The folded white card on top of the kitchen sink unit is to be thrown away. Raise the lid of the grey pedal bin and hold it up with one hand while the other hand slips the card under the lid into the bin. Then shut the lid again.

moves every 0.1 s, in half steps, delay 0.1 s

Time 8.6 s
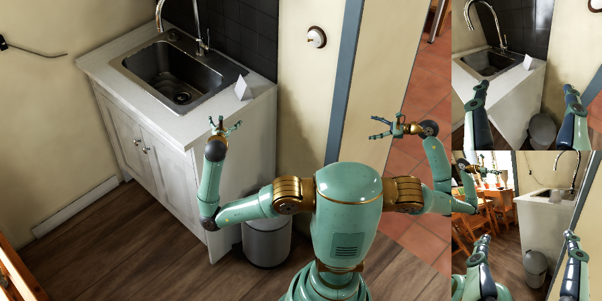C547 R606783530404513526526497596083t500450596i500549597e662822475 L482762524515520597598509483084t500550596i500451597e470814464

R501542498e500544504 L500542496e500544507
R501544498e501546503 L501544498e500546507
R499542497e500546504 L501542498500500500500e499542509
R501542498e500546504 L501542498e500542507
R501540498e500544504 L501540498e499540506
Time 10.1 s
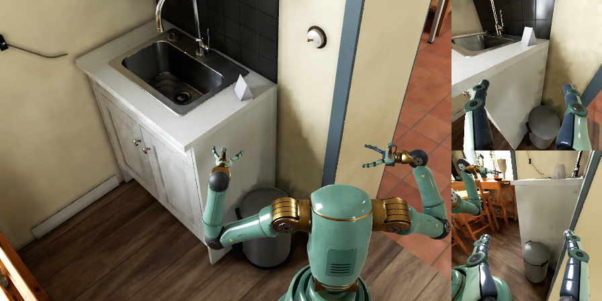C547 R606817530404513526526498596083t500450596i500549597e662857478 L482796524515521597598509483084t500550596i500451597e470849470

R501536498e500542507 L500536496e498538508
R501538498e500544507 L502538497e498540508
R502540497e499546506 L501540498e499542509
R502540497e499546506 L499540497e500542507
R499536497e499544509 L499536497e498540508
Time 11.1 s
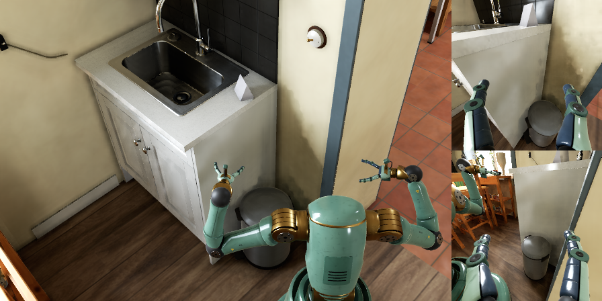C547 R606837529404513527526498596083t500450596i500549597e663880482 L482816523515521597598509483084t500550596i500451597e469869474

hold
hold
R495506501495500497500t500502500i500497500 L501508505498498496500t500498500i500504500
R485512505487500495500t500511500i500489500 L504516514491494492500t500488500i500512500
R477518507479500492500t500515503i500482504 L504526521485492486500t500488500i500512500
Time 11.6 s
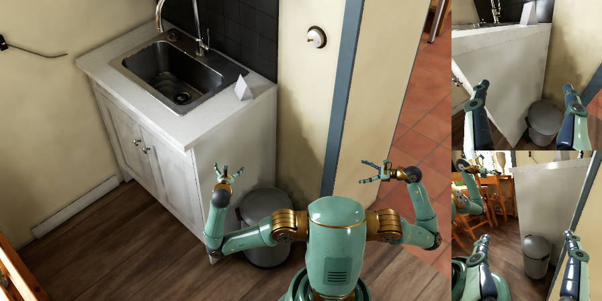C547 R604838530405515526526500596083t500452597i500547597e663879482 L482817524514522597599507484084t500548597i500453597e469869474

R469524510472502493500t500501500i500498500 L504534528481488482500t500489500i500511500
R462528510467504492500t500500499i500499499 L504542533478486478500t500493500i500504500
R459532511466506491500i500503498 L504546533476486477500t500497500i500501500
R459538511466508491500i500500499 L504548533478484478500t500494501i500518499
R457542510467510492500t500509501i500487501 L504552533479484476500t500503500i500502500
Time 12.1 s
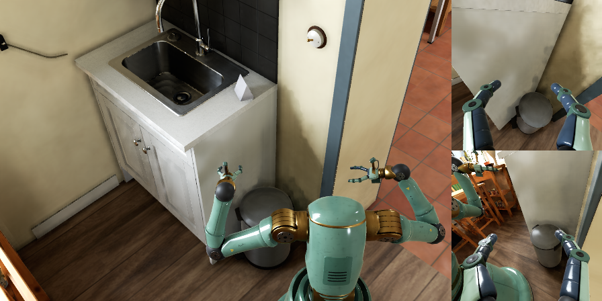C547 R595846533407529523530526592069t500460597i500539597e666874487 L483828533508539592599486497059t500534597i500465597e469870471

R455546509466512494500t500528497i500459491 L503556530479482476500t500500499
R454550508467514497500t500508500i500490500 L503558530481482477500t500501499
R453552505469516498500t500492499i500512499 L503560530484480476500
R454556503468516500500 L502564529483480474500
R452560502468518502500 L503568527485480475500
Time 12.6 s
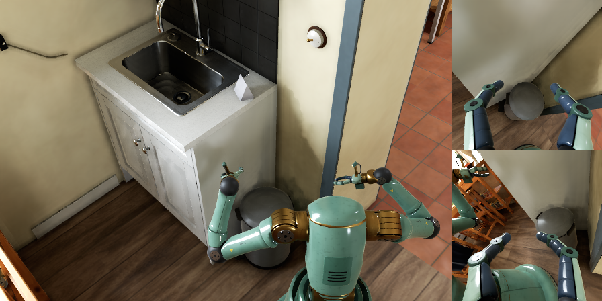C547 R582860536411539524542551575048t500468597i500527598e661878492 L484845541503554584592466519056t500534596i500467597e471872469

R452564502470520503500 L503570527485478478500
R452566499471520506500 L502574524486478476500
R453568498472520509500 L500578523487478474500
R453572498473522510500 L501582522489476475500
R453574498473522510500 L501586519488476477500e522526494
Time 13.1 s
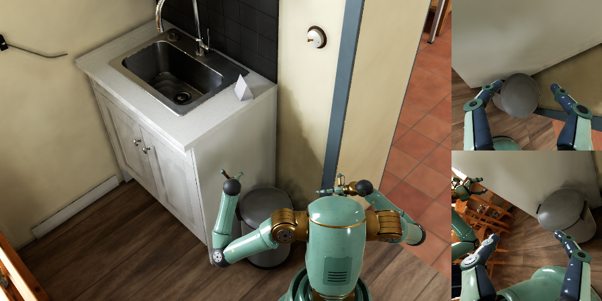C547 R569878537413541528550572548065t500461597i500538597e649890488 L485866549501565576576450542056t500534596i500467597e476879468

R454576496474522513500 L500590516491476476500e526530492
R455576494476522516500 L500594516494476475500
R456578493477520519500 L499596513494476475500
R456580493477520519500 L498596511495474476500
R456582493479520520500 L499598506497474477500e567550500
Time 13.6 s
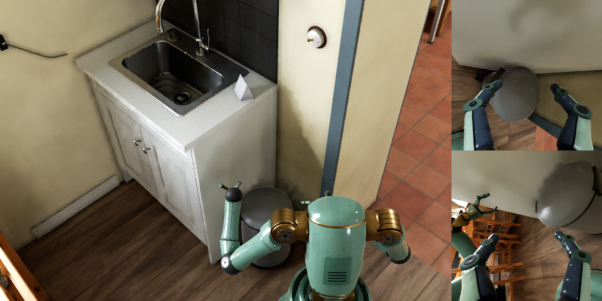C547 R556900536414535537544587520066t500461597i500538597e634901475 L484893553500571570551440562056t500534596i500467597e486889465

R458580492480518523500 L500598504497476477500e571548502
R463576492481516521500 L499594502498478480500e557534498
R467568492483514520500 L497582501498482483500
R475550495488510516500 L498560499501486487500
R484532495493506512500 L499540497501490491500
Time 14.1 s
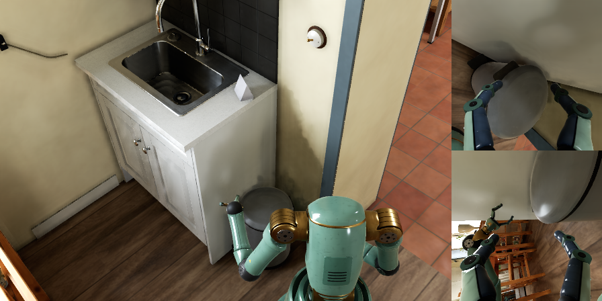C547 R545920534414525544527596498066t500461597i500538597e626903470 L484918554500573568525434571056t500534596i500467597e500898465

R493514496 L501518498
L501504498
R500498500
hold
hold
hold
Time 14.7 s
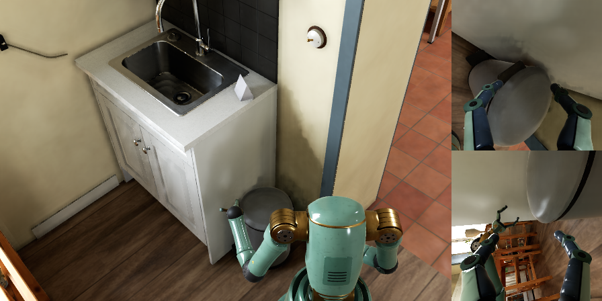C547 R544923534414523545524597496066t500461597i500538597e626903472 L484922554500573568521433572056t500534596i500467597e501898464

R501496498 L501496498
L501494498
hold
hold
hold
L503518499502498497500
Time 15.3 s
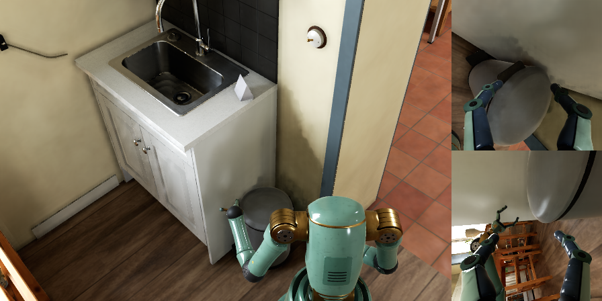C547 R544923534414523545524597496066t500461597i500538597e626903472 L484921554500573568521433572056t500534596i500467597e501898464

L505542499506494494500
L508562498508492491500
L508574498507492488500
L509566505506494490500
L509550517507496492500
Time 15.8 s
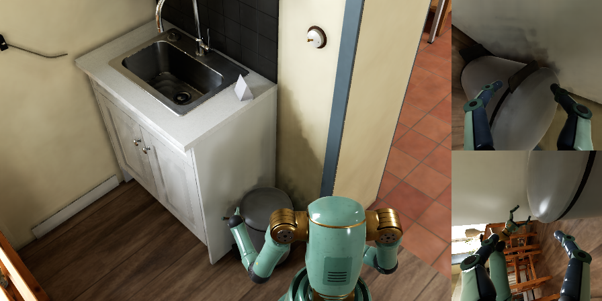C547 R544923534414523545524597496066t500461597i500538597e626903472 L486938555502569572510428569056t500534596i500467597e508901465

L511528529e502502532
L509508536501498498500e501502538
L507488532498498503500e505502531
L507472523498500508500
L512456512497500512500
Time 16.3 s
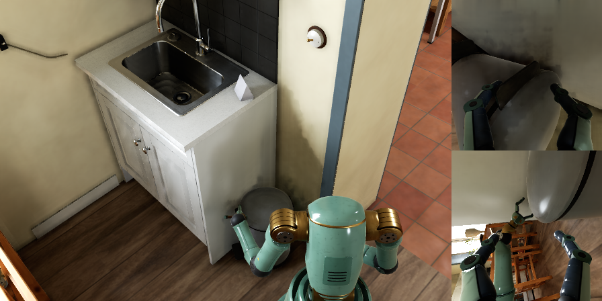C547 R544923534414523545524597496066t500461597i500538597e626903472 L488939562500569573510428568059t500534596i500465597e509901472

L513448505498500515500i500503500
L510464503e519504507
Re511496516 L504484500i500506500
R495502501499502502500e513496526 L506482501500500504500i500507501
R483510506500506507500e497498533 L518456506496500514500e527506513
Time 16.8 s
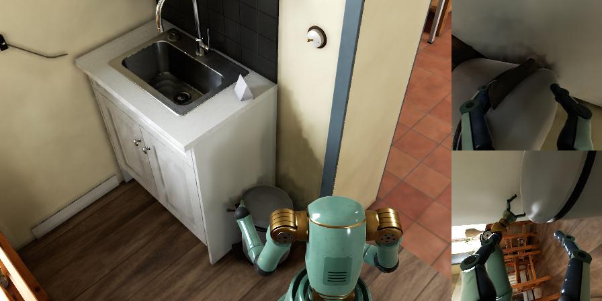C547 R543923534414523546523597495066t500461597i500538597e627902474 L490931563495569572516430569059t500534596i500464596e512902472

R465520512500508512500 L525436505496500519500i500507501e545508522
R451528520499512513500 L521442503495498516500e541506522
R445530526500512512500 L512462503497498510500i500507501e523502516
R448518530500508507500 L506480501500500504500
R455502529499504506500 Li500506501
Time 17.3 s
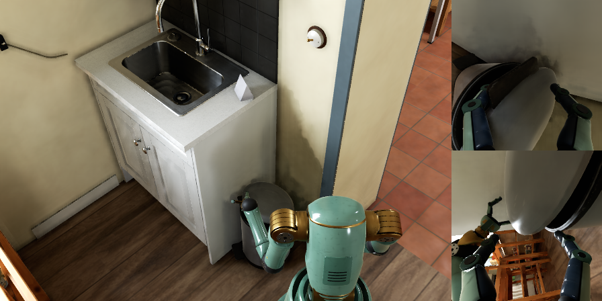C547 R531930541417514553513599494066t500461597i500538597e619899493 L494920564486570570524434571056t500534596i500467597e520904476

R472490521496504507500
R488482512494504510500
R500480507494504510500
R505484503495504509500
R504490500
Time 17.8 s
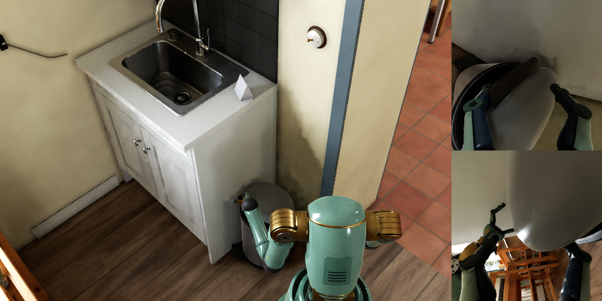C547 R527926545418510556504599489066t500461597i500538597e616898495 L494920564486570570524434571055t500534596i500468597e520904476

Li500505500
Li500504500
Ri500499500 Li500503500
L500496493i500502500
R503494499501498498500 L496492475i500501500e482500475
R504490498i500498500 L493486461499502502500t500498500i500504500e472498460
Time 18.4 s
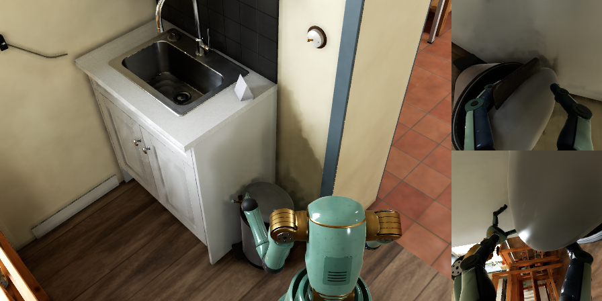C547 R528926545417510555504599489068t500461596i500540596e616899495 L494919562486570570524434571052t500534596i500471597e519904473

L491476455499508502500t500497500i500499500e477496464
L492460463498516503500e481494477
Ri500496501 L496440479498526508500e467492497
R503494502i500495501 L499424495500532512500
R508488502497502505500 L503410506504534514500
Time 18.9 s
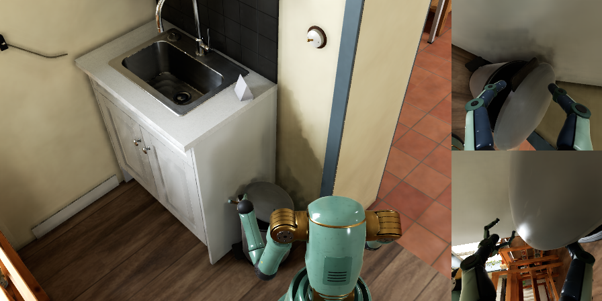C547 R528925545417510555504599489069t500461596i500541596e617899495 L492906555495570571540436566050t500531596i500470597e510902469

R514480504493504512500i500494501 L511402513505532515500
R519472507490506517500 L515400518507528516500
R525468508488506521500i500494501 L516400521509526517500
R530468508484504523500i500494501 L517398522510522515500e450466561
R532470509484504523500i500494501 L519398523510520515500
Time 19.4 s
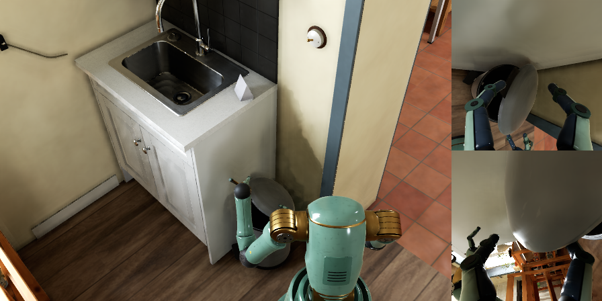C547 R533918546419502558487597478067t500461596i500539596e622898495 L496879560504565576564440548050t500531596i500470597e496895482

R531472511485504521500i500494501 L521400524510518518500e453452565
R529478510486502520500 L521400524510516518500e455444564
R524484507489500515500 L521400524510514518500e464440569
R514490504495498509500 L521400524509512517500e475438571
R506494501498500503500i500495501 L519400523509510517500e482432570
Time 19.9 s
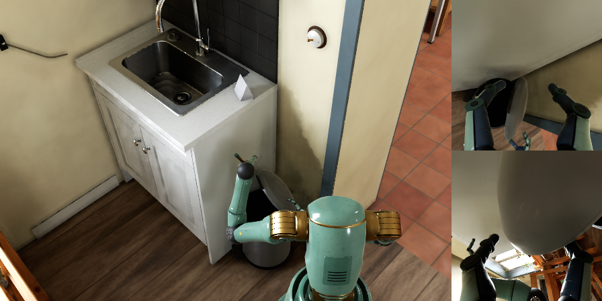C547 R540914549420496560472591468065t500461596i500537597e629895498 L501852567506559581579448532050t500531596i500470597e486880501

L518400525510510518500
Ri500496501 L518400525510508518500
L517398526509506519500
L516398528508506521500
Ri500497501 L515400530508504521500e508414546
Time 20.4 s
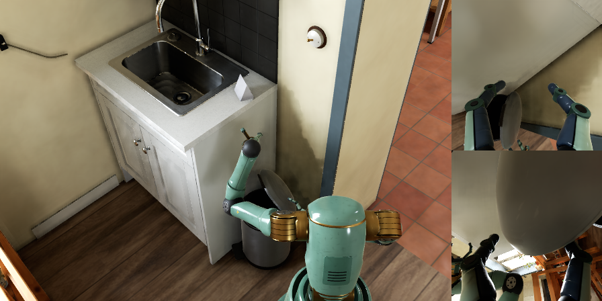C547 R540914549420496560471590468065t500461597i500537597e629895497 L505825575501552585590461522050t500531596i500470597e485858518

L512400530508502518500e512414539
L509400533507500520500
L506402538506500522500
L502404543505498524500
Ri500497501 L497408549503496523500
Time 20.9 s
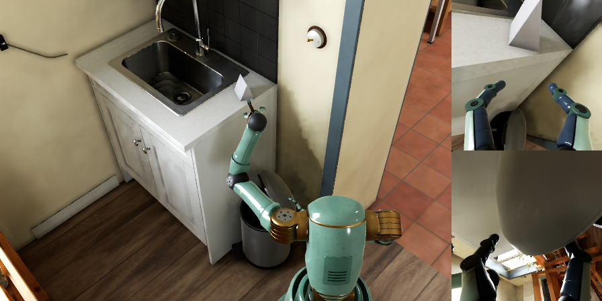C547 R540914549420496560471590468066t500461597i500538597e629895497 L507799586492547588596479520050t500531596i500470597e492835528

L490416552501494522500
L485428554500492521500
L481444552498492520500
Ri500497500 L484464539497494512500
L488480525498496508500
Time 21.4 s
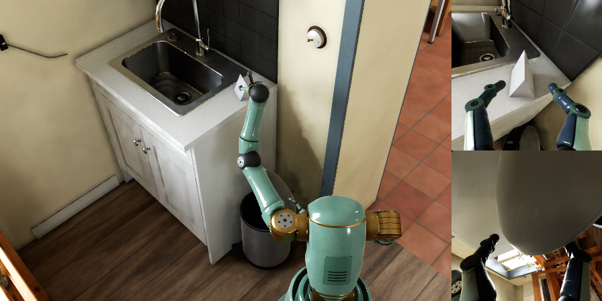C547 R540914549420496560471590468066t500461597i500538597e629895497 L503782600478546586596496526050t500531596i500470597e503815530

hold
L500496500
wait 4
L504500498
hold
hold
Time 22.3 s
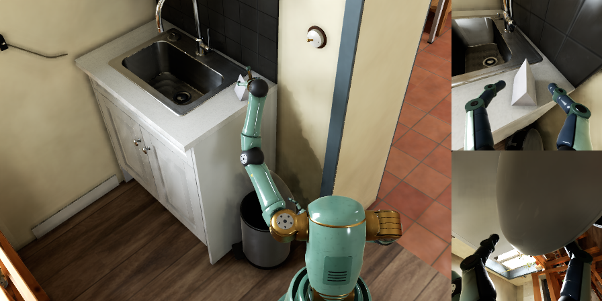C547 R540914549420496560471590468066t500461597i500538597e629895497 L502781601477546586596498527050t500531596i500470597e504813530

Ri500498501
hold
Lt500498500i500503500
Ri500498500 L499510506t500497500i500505500
L495528520t500497500
L491540532499500502500t500496500i500505500
L489546535t500495500
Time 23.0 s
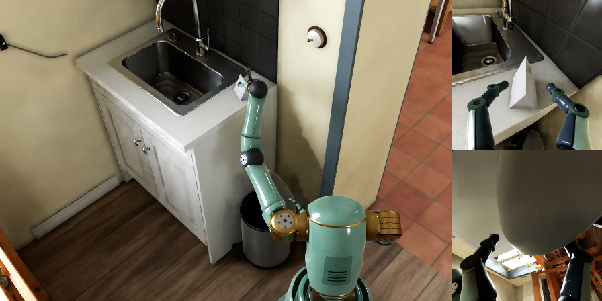C547 R540914549420496560471590468066t500461597i500538597e629895497 L501786606476546586596499527042t500527596i500475597e504816531

L491542532499500502500i500507499
L493532524t500498500i500501500
L497518512
L501506503
hold
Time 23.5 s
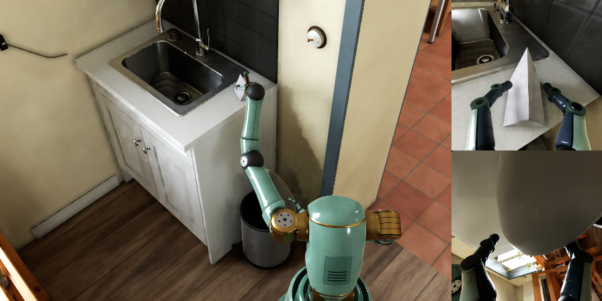C547 R540914549420496560471590468066t500461597i500538597e629895497 L499794612476546585596499527036t500524596i500478597e504820532

Lt500496500i500504500
Lt500495500i500505500
Lt500495500i500505500
Lt500495500i500505500
Lt500495500i500505500
Lt500495500i500505500
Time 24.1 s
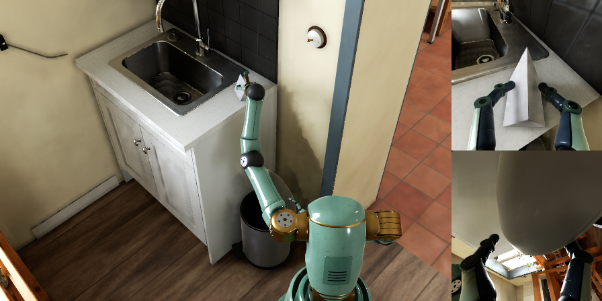C547 R540914549420496560471590468066t500461597i500538597e629895497 L499794612476546585596499527026t500518596i500482597e504820532

Lt500495500i500505500
Lt500498499i500503499
L501498498t500495498i500509497
Ri500497501 Lt500493497i500512495
Lt500492497
Li500512496
Lt500492497
hold
Lt500491497
Li500513495
L502484492
L504466489500502500500i500514495
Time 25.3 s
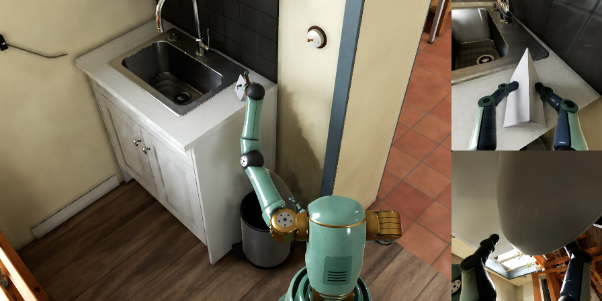C547 R540914549420496560471590468066t500461597i500538597e629895497 L499794612476546585596499527017t500514596i500486596e504819532

L509454473500510500500t500491497
L515452455502518501500
Ri500497500 L517462436502524501500t500490496i500515494e469504486
L521476422502530501500e457518486
L521496417499534502500t500489496i500516494e454534484
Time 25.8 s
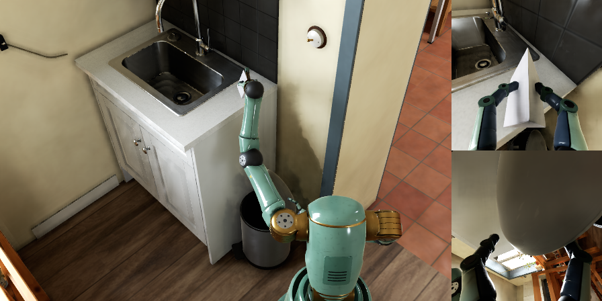C547 R540914549420496560471590468066t500461597i500538597e629895497 L502783601489545588599500512017t500514596i500487596e499818529

L519516416497536501500t500488495i500518492
L516540421497536501500
L513556426496536500500e450566475
Ri500498501 L509570433494532499500e442562461
L504580442493528500500e444566453
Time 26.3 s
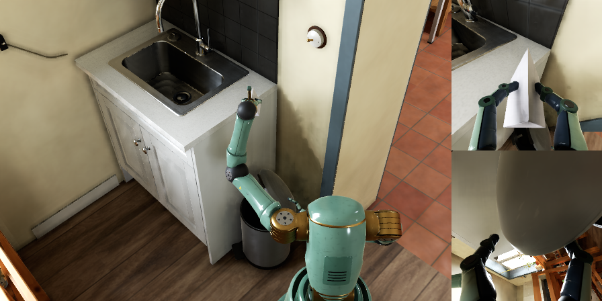C547 R540914549420496560471590468066t500461597i500538596e629895497 L507793579518548586598500479016t500513596i500487596e484833522

L501588454490524501500e446564443
L498592464490522501500e452560439
L496594472490518501500
L494596478490516501500
L491596483492514502500
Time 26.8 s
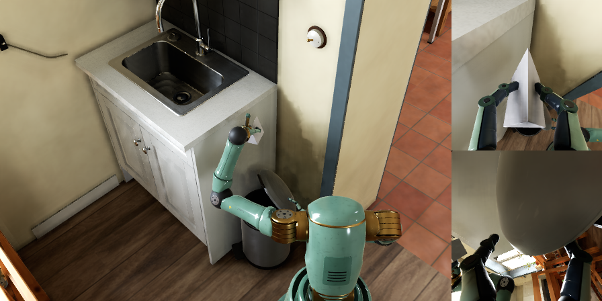C547 R540914549420496560471590468066t500461597i500538597e629896497 L506819569535555576592498460016t500513596i500487596e472849506

L487596487492512502500
L487598490489510503500
L486600492489508503500
Ri500497500 L484600495491506504500
L483598497491504504500e514552469
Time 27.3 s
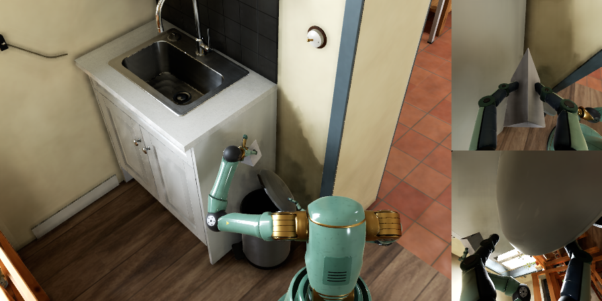C547 R540914549420496560471590468066t500461597i500539597e629896497 L502846566541562567587496451016t500513596i500487596e469863492

L483598497489504503500
L483598497492504502500
L483592497492504502500
L483582497494502503500
L488562497494502503500
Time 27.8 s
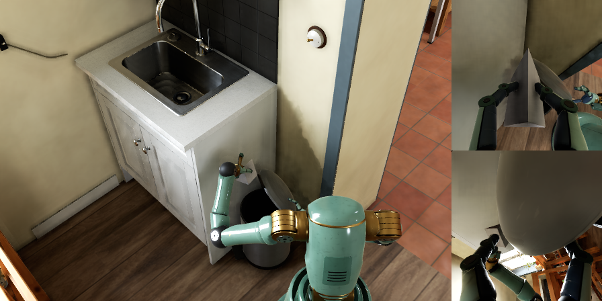C547 R540914549420496560471590468066t500461597i500538596e629896497 L497873566541568561585494448016t500513596i500487596e473874484

L492542498
L497522498
Ri500498501
hold
hold
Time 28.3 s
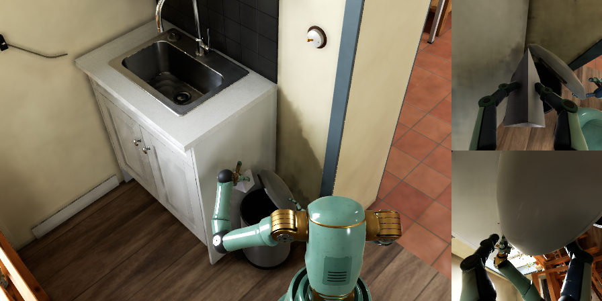C547 R540914549420496560471590468067t500461597i500539597e629896497 L495881566541570559585494448016t500513596i500487596e474876482

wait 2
L503514499
L506536501499500502500
L511558502
L517574503498502503500
L520584505
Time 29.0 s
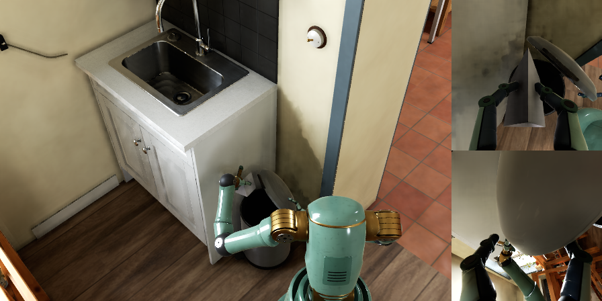C547 R540914549420496560471590468067t500461597i500539597e629896497 L497891566541570558585494448016t500513596i500487596e476879481

Ri500497500 L525590505498500503500
L527592505
L530590504498500503500
L533590503497500505500
Ri500497501 L533588503
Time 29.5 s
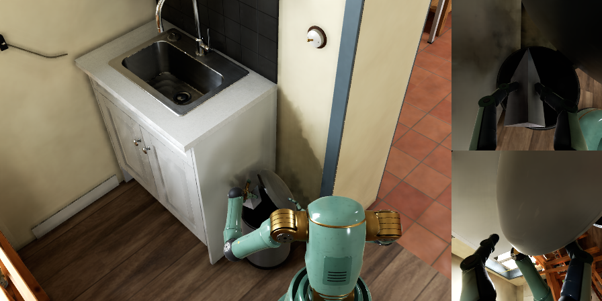C547 R540914549420496560471590468066t500461596i500538596e629896497 L505919568538574556585496447016t500513596i500487596e486889480

L535588504498498503500
L535588504496498502500
L533584503496498502500
L531578502498496503500
L530570501498496503500
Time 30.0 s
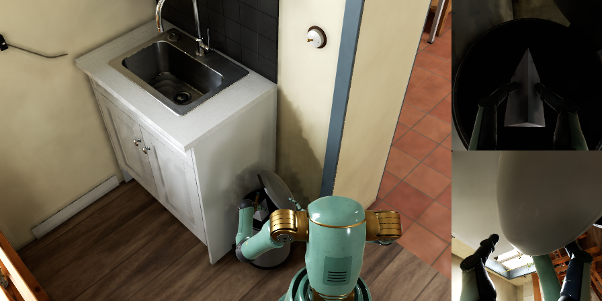C547 R540914549420496560471590468066t500461597i500538597e629896497 L514943569535576555586497449016t500513596i500487596e498896484

L526562499498498503500
L519546499499498502500
L512532500499498502500t500491497i500514494
L507514500t500497499i500505498
L503502499t500501500i500499500
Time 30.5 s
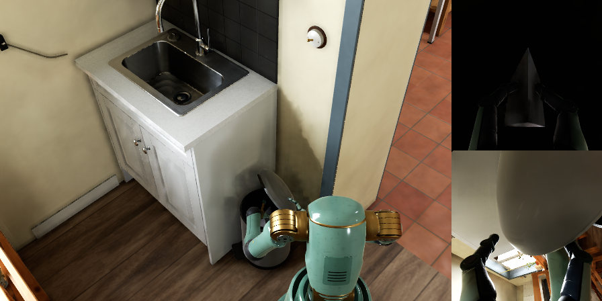C547 R540914549420496560471590468066t500461597i500538597e629896497 L518955569533577554587498451017t500514596i500486597e504898487

Lt500503500i500497500
Lt500505500i500495500
Lt500507500i500494500
L501498498t500505500
hold
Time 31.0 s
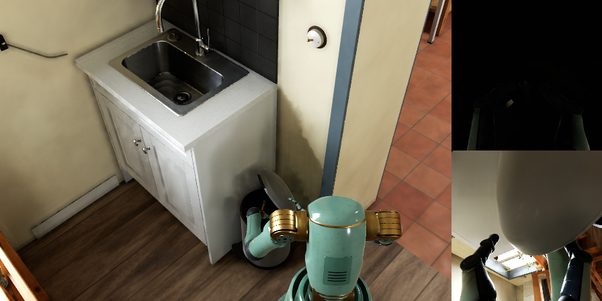C547 R540914549420496560471590468066t500461597i500538597e629896497 L518955569533577554587498451030t500521596i500480597e504898487

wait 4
Ri500497500 L500496500
hold
hold
hold
L494478499t500506500i500494500
L485454498501502498500t500514500i500486500
Ri500498501 L476432497502504497500
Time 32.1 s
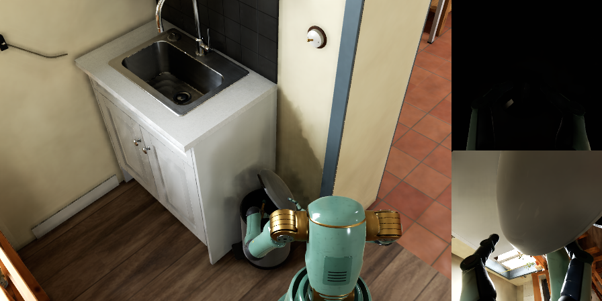C547 R540914549420496560471590468066t500461597i500538596e629896497 L517952569533577554587498450037t500524596i500477597e502897485

L469414498504504498500
L465404496505502496500
L462400494503502495500
L462398494502502497500
L465398493504502498500
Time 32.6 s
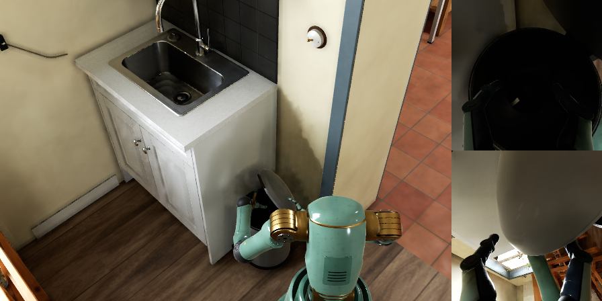C547 R540914549420496560471590468066t500461597i500539597e629896497 L508928569537574555585496448060t500535596i500465597e489891481

L467396492504502498500
L467396492502500497500
L469396493502500497500
L475396492504500498500
R493502496505500496500 L479400492504500498500
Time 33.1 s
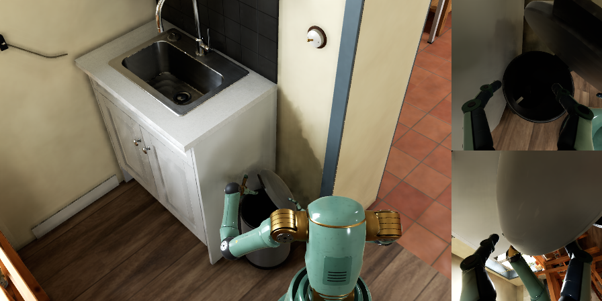C547 R540914549420496560471590468066t500461597i500538597e629896497 L499902567540572557585495447060t500536596i500465597e480883481

R483508493509500489500 L483410493502500497500
R476516490513498482500 L490430494502498497500
R469522489517496475500 L493454496
R466528487520496474500 L498476499
R467532485520494474500i500499500
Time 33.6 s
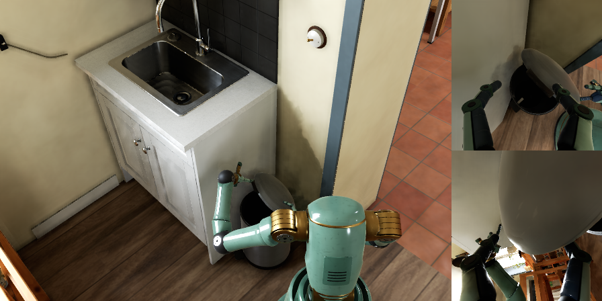C547 R534918547419502558487597478065t500461597i500537597e622898495 L495881566541570559585494448060t500536596i500465597e474876483

R470534487519492472500 L501498498
R474536489516492472500
R480532491513492478500
R486526492511492481500i500499500
R490522494509494484500i500499500
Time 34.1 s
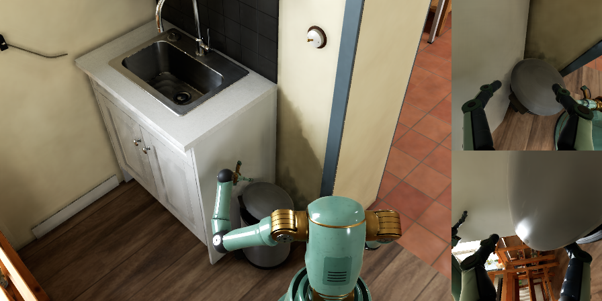C547 R526928544417513554511599493066t500461597i500538597e614899495 L495881566541570559585494448060t500536596i500465597e474876483

R494520494505494487500i500499500
R502512489502496492500
R509504484502498497500
R513502482
R516502481
